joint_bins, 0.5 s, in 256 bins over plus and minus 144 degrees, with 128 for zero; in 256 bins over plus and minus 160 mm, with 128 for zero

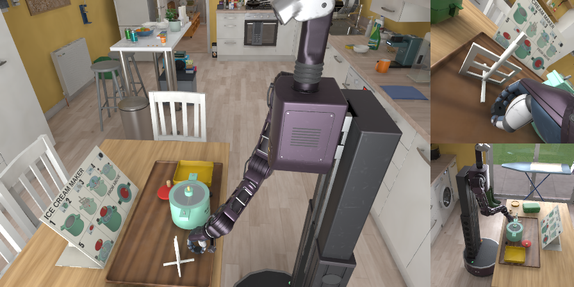R joints 9 4 -64 74 -28 -68 87, 351 46 32, 0 0 -100, 97 -23 0, 21, tips 12 22 104, 21 55 106, 6 55 105, -9 36 48, -19 36 43. Torso joints 849. Base. Camera 164 676 956, 14 -82 -56, -99 -16 -2

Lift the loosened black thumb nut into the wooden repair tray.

128 127 128 126 127 130 129 18 128 128 128 128 128 128 128 128 128 128 128 128 128 128 128 128 128 128 128
